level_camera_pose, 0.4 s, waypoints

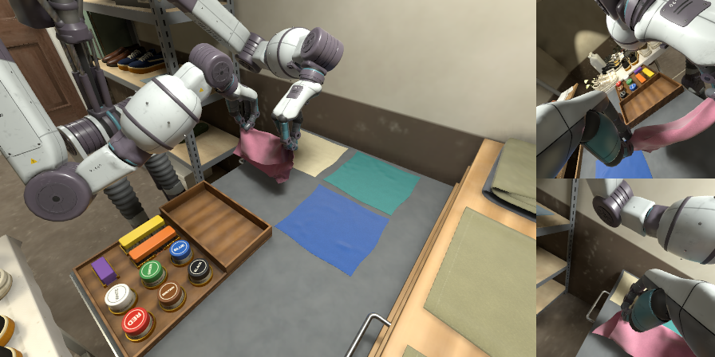R -93 410 765, -6 100 4, 67 1 74, 0, tips 23 66 148, 30 81 153, 6 65 152. L 54 396 625, 7 100 -7, 67 1 75, 0, tips 21 -41 152, 30 -59 154, 7 -55 152. Base. Camera 606, -1 64 77, 100 2 0
R477602441494600504567501574000t500500500i500500500m500500500 L514599406507600493567501575000t500500500i500500500m500500500 B500500500

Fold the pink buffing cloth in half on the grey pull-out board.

R478595443493600505567501574000t500505497i500494498m500499499 L514595407507600493566501575000t502485495i499510496m500500499
